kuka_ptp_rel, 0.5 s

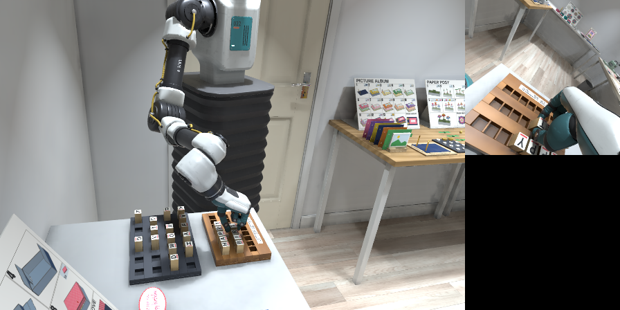R joints 14 20 84 57 -86 -71, 448 -259 32, 2 4 -100, 34 94 4, 5, tips 16 32 125, 16 60 126, 7 45 63, -10 43 56, -22 42 51. Torso joints 460. Base. Camera 1031 -716 578, -73 55 -41, 57 82 7

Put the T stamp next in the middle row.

PTP_REL {A1 -0.01, A2 -0.11, A3 -0.07, A4 -0.11, A5 0.06, A6 -0.06}
GRIP(9.2)
SET_thumb({thumb_x -1.4, thumb_y -15.7, thumb_z 3.3})
SET_index({index_x -1.9, index_y 14.7, index_z 3.7})
